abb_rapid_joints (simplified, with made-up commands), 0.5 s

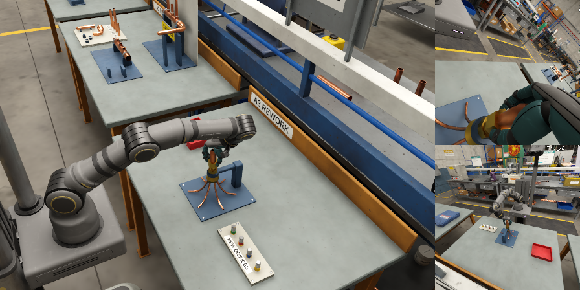R joints 20 49 23 56 16 94 -117, 527 13 166, 0 0 -100, -38 92 0, 27, tips 14 19 104, 20 59 106, 6 58 105. Torso joints 520. Base. Camera 64 -849 1024, 38 68 -63, 89 -46 3
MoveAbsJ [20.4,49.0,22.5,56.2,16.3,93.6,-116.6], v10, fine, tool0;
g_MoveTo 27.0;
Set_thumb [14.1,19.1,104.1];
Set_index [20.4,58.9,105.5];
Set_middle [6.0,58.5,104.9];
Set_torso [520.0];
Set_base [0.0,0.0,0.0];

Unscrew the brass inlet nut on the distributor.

MoveAbsJ [15.1,58.3,23.5,39.8,9.0,108.2,-126.6], v150, fine, tool0;
g_MoveTo 31.8;
Set_thumb [13.8,16.3,104.3];
Set_index [20.3,60.9,105.6];
Set_middle [6.3,61.3,105.2];
Set_base [0.0,-0.1,0.0];
